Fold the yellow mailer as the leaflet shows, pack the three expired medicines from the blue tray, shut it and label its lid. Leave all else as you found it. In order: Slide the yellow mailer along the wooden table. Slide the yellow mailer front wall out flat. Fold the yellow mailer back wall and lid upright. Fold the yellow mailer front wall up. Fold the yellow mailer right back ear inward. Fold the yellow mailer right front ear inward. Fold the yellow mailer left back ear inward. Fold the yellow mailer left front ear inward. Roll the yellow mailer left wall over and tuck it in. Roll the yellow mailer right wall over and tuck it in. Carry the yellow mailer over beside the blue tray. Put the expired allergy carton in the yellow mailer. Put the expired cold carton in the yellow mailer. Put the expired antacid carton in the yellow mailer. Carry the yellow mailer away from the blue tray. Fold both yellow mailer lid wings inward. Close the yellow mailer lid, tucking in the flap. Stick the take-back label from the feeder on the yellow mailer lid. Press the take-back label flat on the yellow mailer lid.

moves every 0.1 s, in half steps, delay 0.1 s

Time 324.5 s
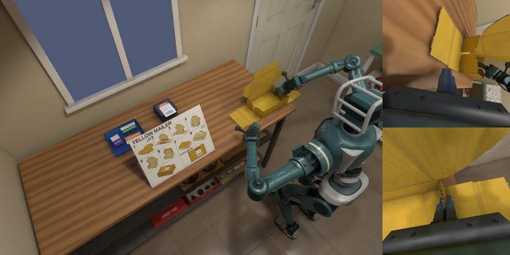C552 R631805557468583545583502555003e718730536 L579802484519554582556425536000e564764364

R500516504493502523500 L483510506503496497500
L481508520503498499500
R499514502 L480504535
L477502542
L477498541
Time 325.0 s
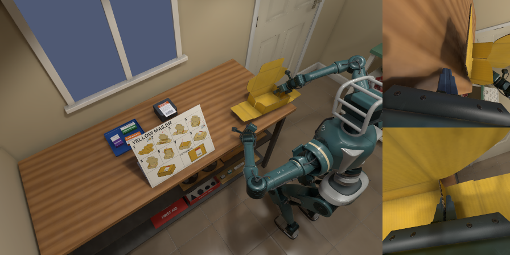C552 R631805558458582539582516554002e725733537 L575805488518551584554423535000e563763368

R497514501512502498500 L489478528
R496516500517500490500 L502458516
R496516500520500487500 L517446516
R496516500520500487500 L528444528
R498516499516502491500 L536448551
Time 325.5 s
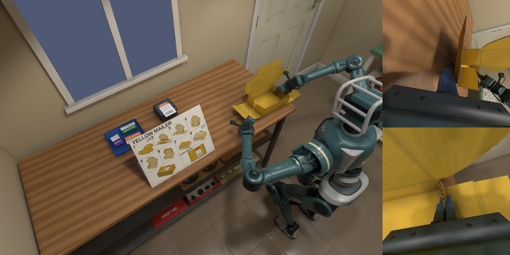C552 R631805558464583543583507555002e720731536 L574797495518551584554423535000e560759374

L538452571500500500513e485448576
Re491498496 L533470574498502499500e489448582
L523484565496504500523
L517496550494506500500
L514500540491508501519
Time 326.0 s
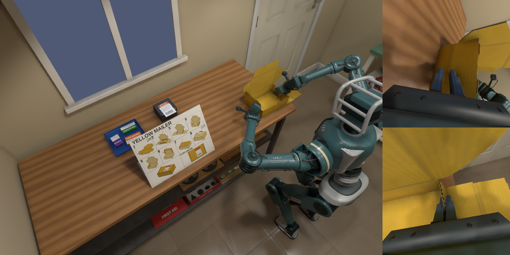C552 R631805558469583547584500554002e717730535 L583786512519553583555424536020e557748392

L520508540490508504500
L530512544488506508509
L526522538483504515500
L514532529480502524500
L500538517477502530500
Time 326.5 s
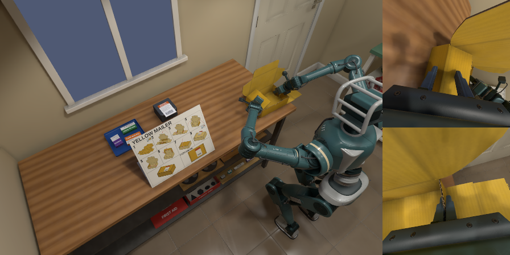C552 R631805558470583548584500554002e717730535 L589788522520563575561432540043e558742408

L493540512477500530496e522464552
L487540510477500530500
L486530507478500532495
L489530506478498532500
L489528506478498532500
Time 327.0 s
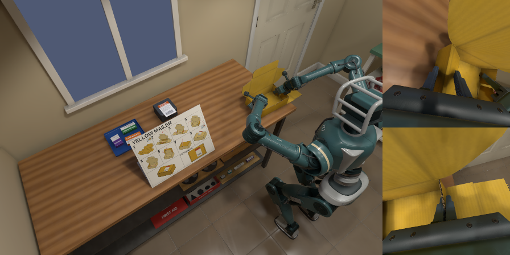C552 R631805558470583548584499554002e716729535 L588795525501579561577461550038e564733422

L490524504478498532500
L490520503482498534485
L492510499488498530500
L492500499493500523483e512496518
L494496500497500514500e503504510
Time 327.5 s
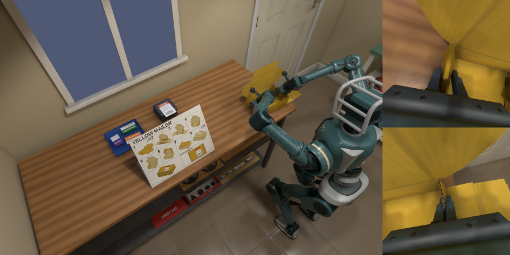C552 R631805558470583547584499555002e717729535 L587800526476585547583493555025e573727434

L494500500496500509490
L490502498488498519490
L489502496480498529490
L485504494475498535500
L483510493472496538500
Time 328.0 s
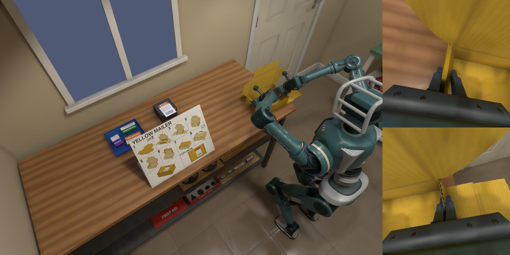C552 R631805558468583547584501555002e717730535 L587798526467583544584505553022e575726437

L483510493478494528490
L487512495488494514490
L492512499499496497490
L497508501506496485490
L499508502510498480491
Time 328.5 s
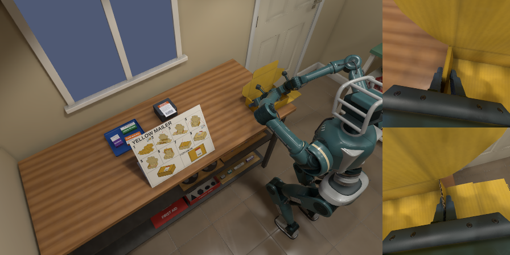C552 R631805558470583548584499554002e716729535 L585799525458582539583517553018e578725440

L501508503512498481492
L501506503510498487484
L499502502
R499502502500500500500 L499502502497500503500
hold
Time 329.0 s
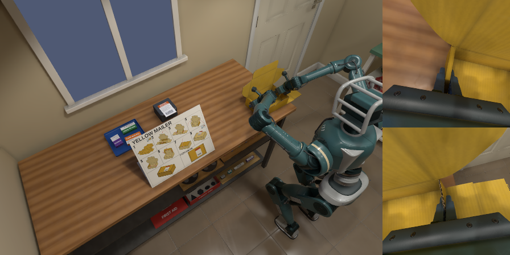C552 R631805558469583547584499555002e717729535 L585799525470584546584500555009e572728435

hold
hold
hold
L498516499497498501509
L497528501
L497538501497498501500
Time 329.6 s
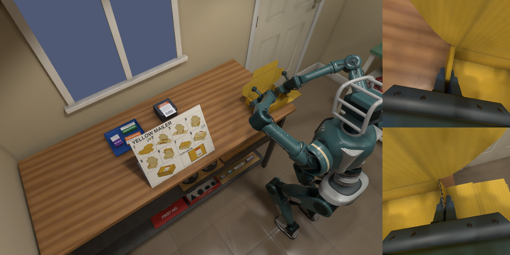C552 R631805558470583547584499555002e717729535 L585799525470584546584501554009e572728435

R498502499 L497546501
L497554501
L497560501497496501509
L497544503
L496546505
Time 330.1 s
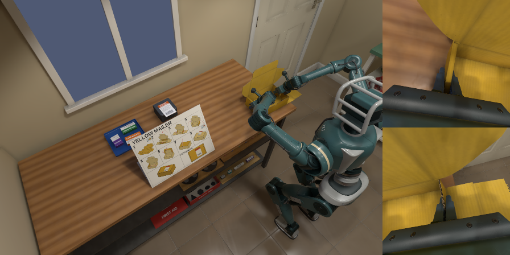C552 R631805558470583547584499555002e717730535 L586803525472585543584500554010e572730436

L496546505
R499504504500500500500 L499504504500500500500
hold
hold
hold
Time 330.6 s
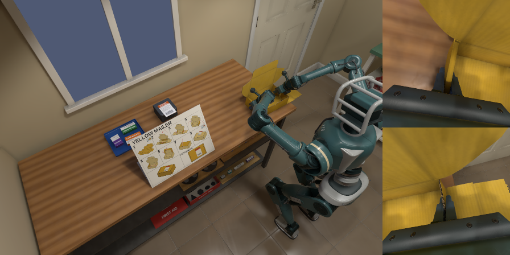C552 R631805558471583547584499554002e717730535 L586803525474588541584500554010e572730436

hold
R499504502500500500514 L499504502502500501490
hold
hold
hold
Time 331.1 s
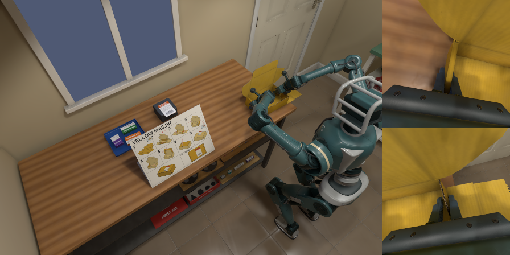C552 R631805558471583547584499554016e717730535 L586803525474587542584500554009e572730436

hold
R504480491 L499506502
R512444475498502499496 L499508502
R520422478497502507500
R522424498495500517484
R528434522492500525500e579496497
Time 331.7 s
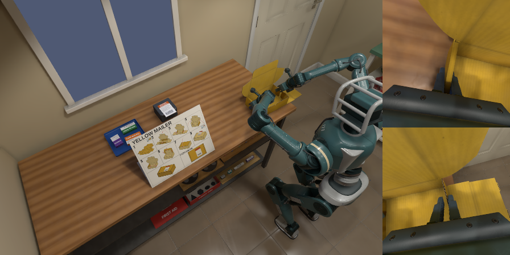C552 R634794554469583546584501554012e722725533 L586803525474587542584500554009e572730436

R529444540493502529500
R518460546494502526500
R499480547495500517500
R481492546
R473498545499500502500
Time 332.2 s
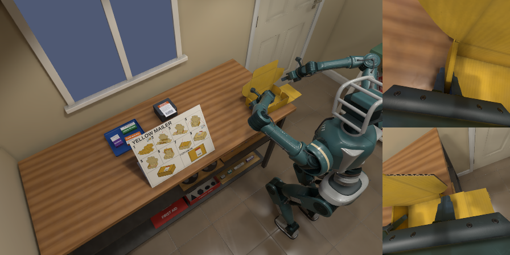C552 R638781564452577542582523552000e739728534 L586803525474587542585500553009e572730436

R470500542
R472500543
R478502534
hold
R516502487
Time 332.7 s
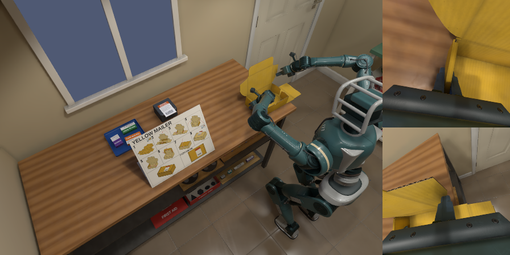C552 R632781575451577541582524552000e732731536 L586803525473587541584500555009e572730437

R546504456e552488488
R563512439499500504500e574494487
R566514438492500510500e585512487
R563522443487500516500e593532488
R560526451482498523500e596550487
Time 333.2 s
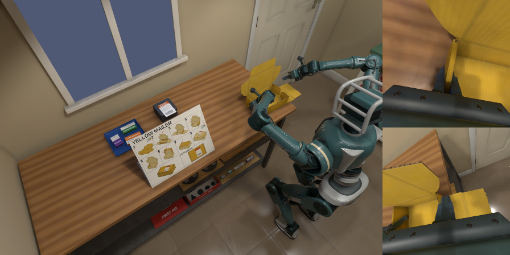C552 R643783564448576540581528552000e746731534 L586803525474587541584500554009e572730437

R559532455479498526500e598562481
R558540456478498528500
R558546458478498528500
R560550464479498526500
R557554471480498524500
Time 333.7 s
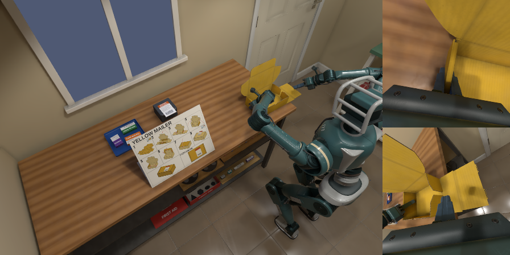C552 R660792551430566526570556545000e772749527 L586803525474587541584500554009e572730436

R553556476481498525500
R541544484486498518500
R523524492492498510500
R508512497
hold
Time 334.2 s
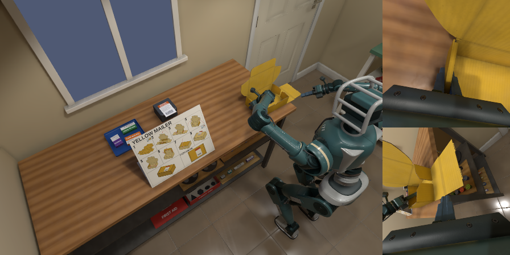C552 R672803545418555516556574536000e788765514 L586803525474587541584500554009e572730436

hold
L498508499
R503504503499502502500 L496508499507500494500
R508510507500504504500 L496508499512500486500
R508512507500506506500 L496508499514500482500
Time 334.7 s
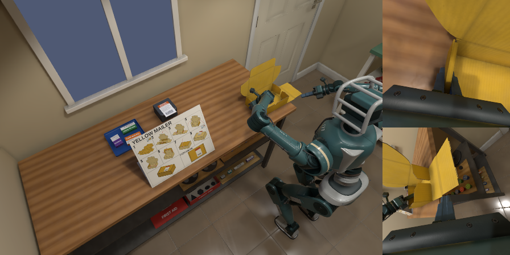C552 R672804545418554516556575536000e789766513 L586803525475587543584498554009e571731435

R504510510 L496508499514500482500
R492506520498502499500
R477502532499502493500 L498508499
R470502538497500490500 L498508499502500501500
R473498536499500493500 L498508499502500501500
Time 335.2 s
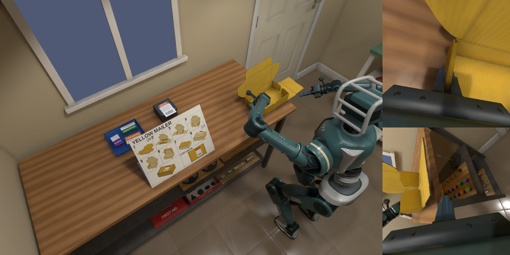C552 R670806550418555518558575533000e787764516 L585803525486586549583483553009e566734430

R481480520501500503500 L500508500496500509500
R488462504504500512500 L501510503491500516500
R480446490 L501510503490500520500
R461440484500500504500 L501508503490500520500
R435442485 L500508500495500513500
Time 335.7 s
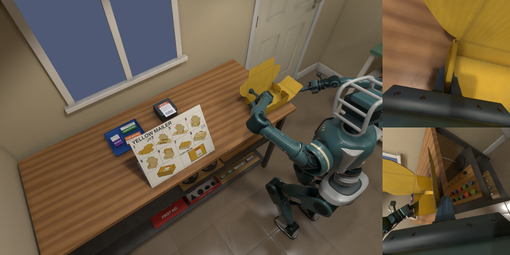C552 R664797553416552519555576534000e782760521 L586803525477587544584495554009e569732434

R418450489500500500513e432458551 L500508500
R417468497499498497500e429462549
R429484504497496497525e435466539
R447492505498494495500
R457498500499492493523
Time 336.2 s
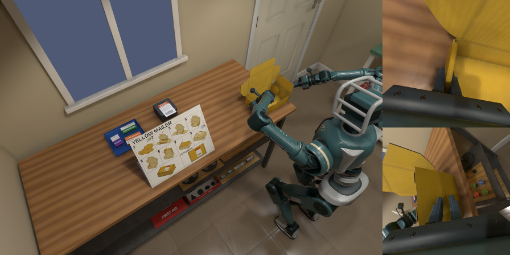C552 R646788551417553517555576534016e766750532 L586803525473587541584500555009e571731436

R455506495498492488500 L499508502501502503500
R448512490501494486509
R454522492509496478500
R468532498514498471500e431464511
R484536507517498468500e442464505 L504508501
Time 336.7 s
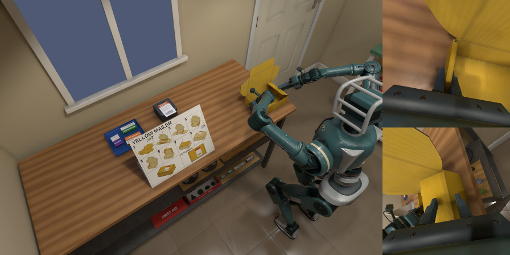C552 R634791550425565513564565540042e751744537 L585803525472587541583500556009e571731437

R495536513520500467497
R500534515520502467500
R501530513520502467497
R500528511520502467500
R498526510520502465500
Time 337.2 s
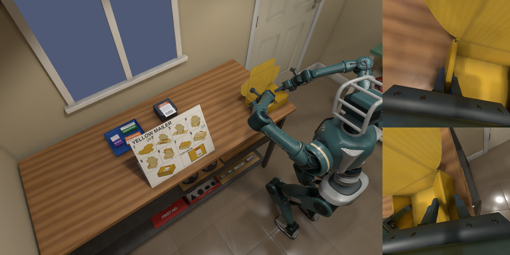C552 R632797552444579524578539549037e736735538 L585803525473587541583500555009e572731437

R499524508522502468500
R501520509523502470486e441472485
R503510508522502477500
R504500506519502484484
R505498504510500491500
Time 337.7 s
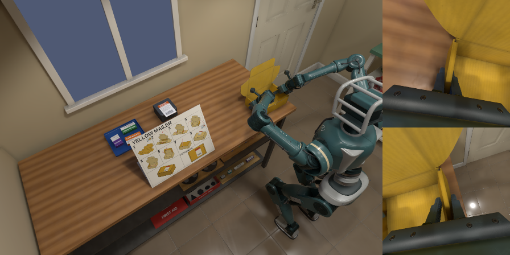C552 R632802554467585541585507553024e720728535 L586803525473587541583500555009e571731437

R506498507507500492490
R508502507512502481490
R510502508518502471490
R511506511521502463490
R514510512522506461500 L498508499500502504500
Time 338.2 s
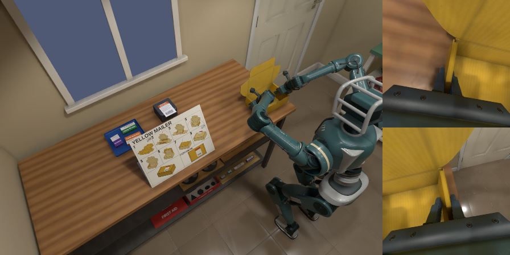C552 R632800554476583551583491555023e716725533 L586803525474587542584499555009e571731436

R513510512516508470490
R509510510507506483490
R504510506496504500490 L500508500
R501508503488502514491
R499508502486502520491e535510514
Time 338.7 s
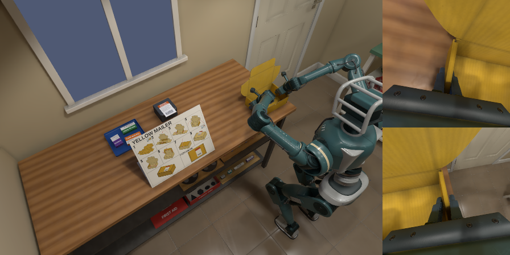C552 R634800555482583554583484553015e711724531 L586803525473587541584500555009e571731437

R497508501486502520493e530510512
R499508502491502512495
R499508502498504506495
R499508502499504502500
hold
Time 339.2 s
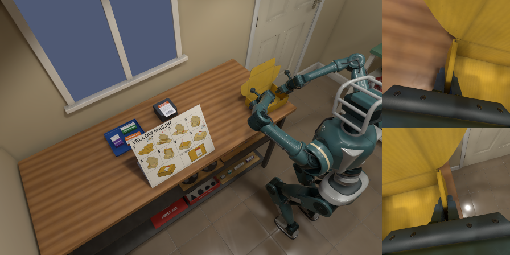C552 R633800554471584546584500554008e719726534 L586803525473587541584500555009e571731437

hold
R500520504500502500509
R500532504
R500542504
R500550504
R500558504
R501564503496504499509
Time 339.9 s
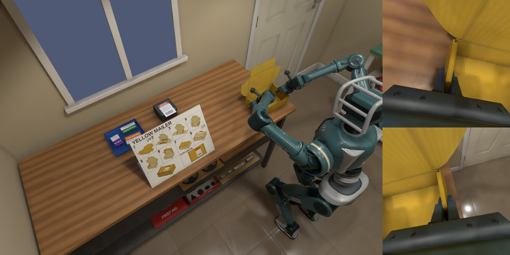C552 R633801554470583547584499554009e719727534 L586803525473587541584500555009e571731437

R500548504498504499509
R500546506
hold
hold
R498540510
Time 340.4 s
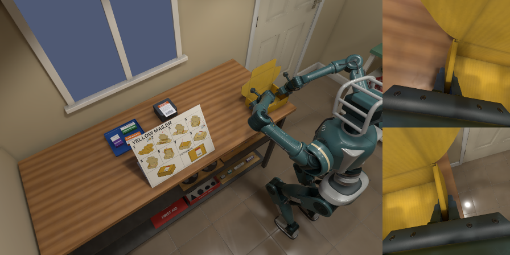C552 R634805554473586542584500554010e718729535 L586803525473587541583500555009e571731437

hold
hold
R498524506506502502490
R499510502502500501512 L499508502502502501500
R497506501501500503500
hold
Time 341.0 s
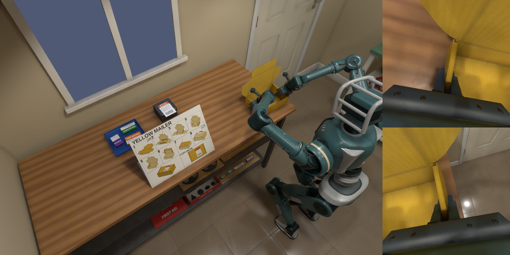C552 R634805553474587541584500554015e718729535 L586803525473587541583500555009e571731437

hold
R497500503
R498464506505502504500e506478490
R498424506507502505500e516464481
R499404504507500505500e521462480 Le504496501
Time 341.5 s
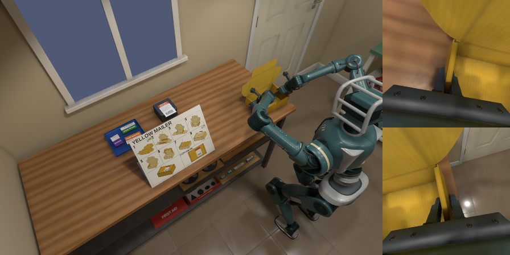C552 R633802554473587542585500553022e718728534 L586803525473587541584500555009e571731436

R500410504506500502500 L498502499
R512442498 L493474491501498503500
R522478489498500499500 L485442477501494503500
R529494486496500499500 L477438454502492501500
R529496486496500499500 L468458434501492498500
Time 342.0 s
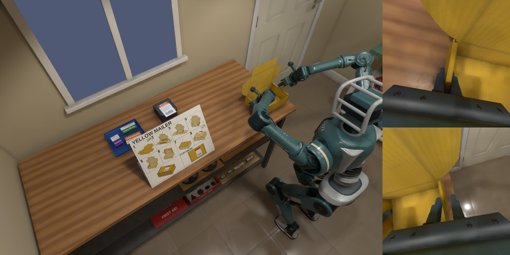C552 R636784554472585545585500553022e725721531 L584798522471586541583501556009e571727433

R529500486495500496500 L462474422501492496500
R529496486495498496500 L462482418501492498500e478498414
R530496488495498496500 L464486417500492500500e481506413
R531496487 L464488417498494499500e473532412
R529496486497500497500 L464492417498494499500
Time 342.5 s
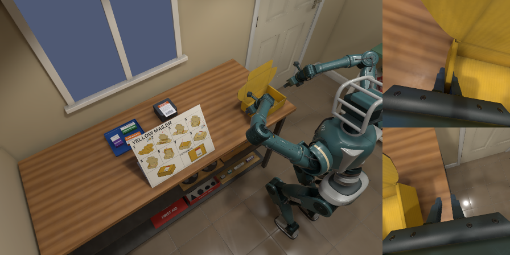C552 R644783550474587541584500554022e732721530 L574790502468586540578500562009e565726410

R529496486495500496503 L464492417500494500500
R529496486494500498500 L464492417500494500500e485556408
R529496486494500498500 L464492417498494499500
R529496488495500496500 L463494414498494499500
R531496487e525496493 L465494415500494500500
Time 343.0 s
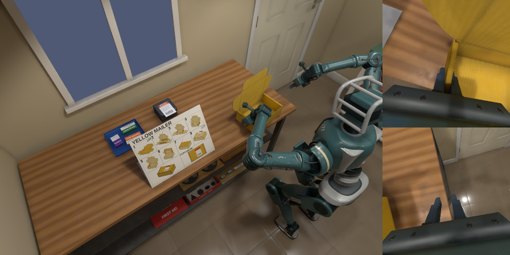C552 R652781546475589538584500554025e740721529 L565787479467586538575500566009e561740386

R531496487497498497500e527498491 L468494414500492500500
R529496486495498496500 L468492414
R529496486495500496500 L468492414498494499500
R529494486497500497500 L470492413498492499500
R531496487494500498500 L473490412500492500500
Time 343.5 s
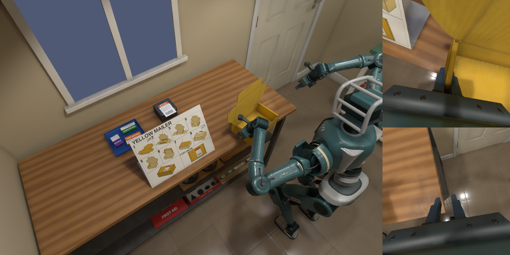C552 R660780542478591534584500555025e747721528 L555785456465586536572500570009e565760364

R530496488494500498500 L473490412500494500500
R529496488495500496500 L473490412498494499500
R529496486497500497503 L475488411498494499500e540552464
R531496487497500497500 L478488409498494499500e543540463
R531496487495498496500 L479490408498494499500e549528459
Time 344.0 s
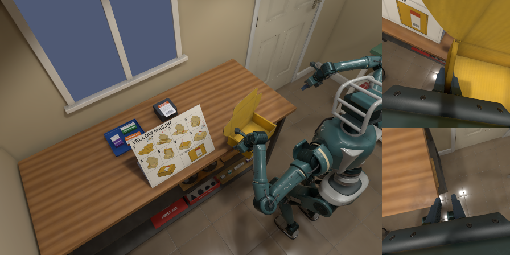C552 R668779538480593530584500555026e754723526 L548782432463586535568500573009e575780352

R529496486495498496500 L479490408498494499500e551516458
R529496486494500498500 L479490408498494499500e554506457
R531494487496500499500 L481488408498494499500e557498454
R531494487497500497500 L482488409498494499500e559490455
R529496486495500496500 L484490410500494500500e562482458
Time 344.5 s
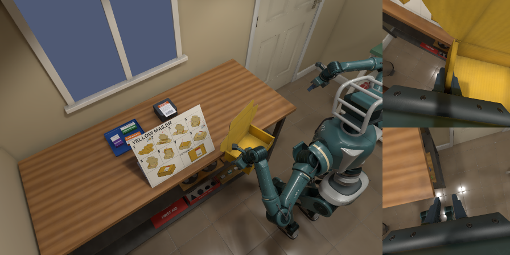C552 R677777535482595526583500556028e762726524 L543779407462587533565500576009e589784340

R529496488495500496500 L486490411500494500500e569476456
R531496487495500496500 L486490411497494501500e567470462
R531494487497498497500e522524500 L489490409e556480473
R529496486497498497500 L489490409500496500500e552482478
R529496486494500498500 L489492409500494500500e543486483
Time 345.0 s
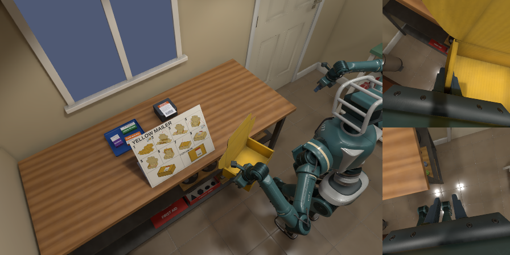C552 R685775531485596523583500556028e768731523 L538777383460587530562501579009e606778330

R531494487494500498500 L491492410500494500500e530492490
R531496487495500496500 L492492411500494500500e524502494
R529496488495500496500 L493494409501494498500e517498496
R527496487 L495496416e512496496
R516498491 L497498449500496500500
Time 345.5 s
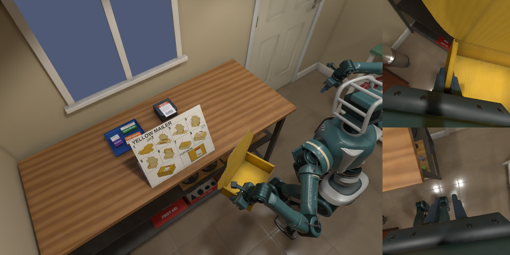C552 R693774527487598518583500556028e774735521 L536775358459586529558500582009e614776327

R505498498499500497500 L500498483
hold
L499500502
hold
B500501500
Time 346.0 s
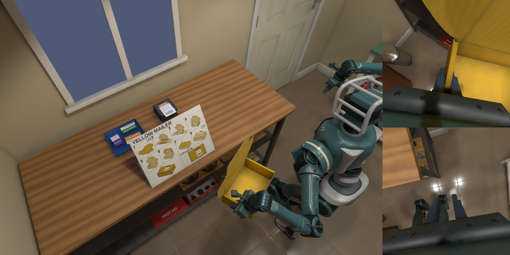C552 R695774526488598517583500556028e775736521 L535774351458586528556500583009e616776327

B500502499
B500504498
B499506498
B499508498
B499509497
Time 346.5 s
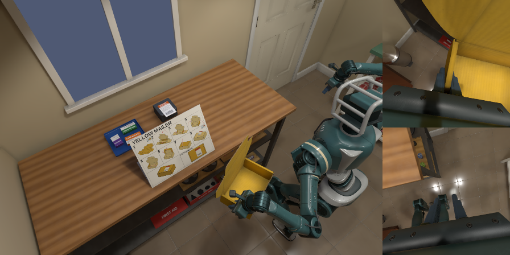C552 R694774525489598517583500556028e774736519 L533774351458586528557500582009e614776326

B499511496
B499513495
B499514494
B499516494
B499517494
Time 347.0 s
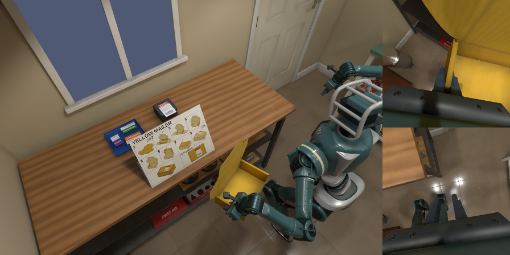C552 R691774520489598518584500554028e771736514 L526774349459586529558500581009e607776323

B498519493
B498520492
B498522492
B498523492
B498525491
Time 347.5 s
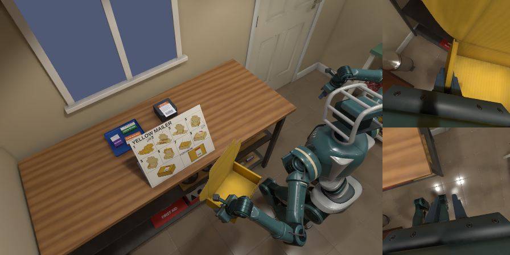C552 R685774514489598518585500552028e765736505 L517774347460586530560500580009e596776319

B498526490
B498527490
B498528490
B498530489
B497531488
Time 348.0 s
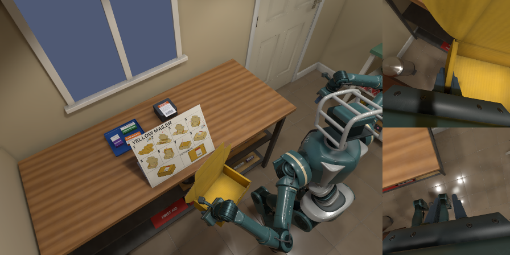C552 R676774504490598518587500549028e756736493 L501774344461586532564500577009e581776313

B497532488
B497533488
B497534488
B497535487
B498536487
